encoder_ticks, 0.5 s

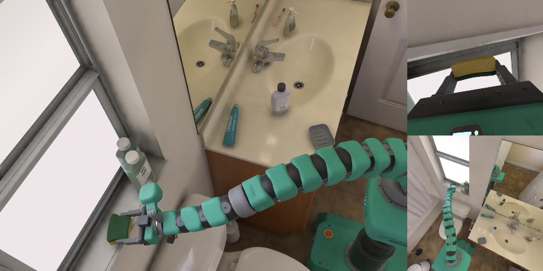R joints -27 24 -7 10 77 -6 -67, 843 516 658, 91 36 -23, -37 93 -1, 78. Torso joints 387. Camera 311 770 1759, 32 -49 -81, -91 -39 -12
1744,2316,1963,2158,2927,1979,1281,78,387

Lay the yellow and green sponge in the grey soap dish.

1822,2273,1869,2201,2916,1969,1440,76,387
